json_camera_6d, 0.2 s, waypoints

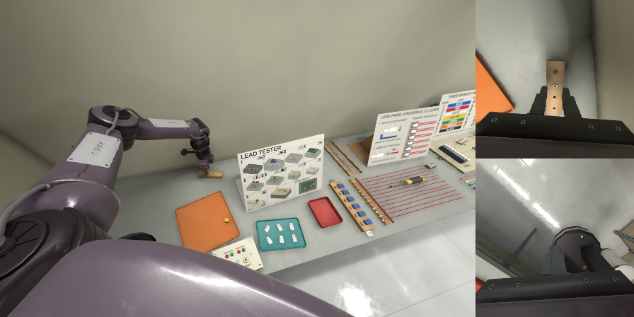R 447 504 359, 0 63 78, -46 69 -56, 0. L -165 60 851, 0 64 77, 6 -77 64, 26. Base. Head 20 50. Camera 755, 0 -64 -77
{"right": {"position": [0.447, 0.504, 0.359], "rotation": [0.890, 0.355, -0.287, -0.457, 0.692, -0.559], "gripper": 0.000}, "left": {"position": [-0.165, 0.060, 0.851], "rotation": [-0.998, -0.046, 0.038, 0.059, -0.770, 0.635], "gripper": 0.026}, "base": [0.000, 0.000, 0.000], "head": [0.352, 0.879]}

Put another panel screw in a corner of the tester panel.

{"right": {"position": [0.447, 0.504, 0.360], "rotation": [0.890, 0.355, -0.286, -0.457, 0.692, -0.559], "gripper": 0.000}, "left": {"position": [-0.165, 0.072, 0.865], "rotation": [-0.998, -0.045, 0.037, 0.058, -0.771, 0.635], "gripper": 0.026}, "base": [0.000, 0.000, 0.000], "head": [0.351, 0.879]}
